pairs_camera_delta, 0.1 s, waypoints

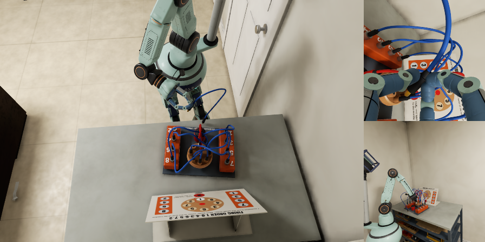R 36 -68 1129, 78 62 -8, -36 35 -87, 6, tips 0 -15 145, 6 7 143, -4 7 142. Base. Camera 1213, 0 -49 -87

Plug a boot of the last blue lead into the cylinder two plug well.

position x=-1 y=+9 z=+16 rotation rx=-0.9 ry=-2.2 rz=+0.2 grip=+33 thumb thumb_x=+0 thumb_y=+35 thumb_z=-26 index index_x=-35 index_y=-23 index_z=-39 middle middle_x=+30 middle_y=-22 middle_z=-35 | base forward=+0 left=+1 turn_left=+0.1
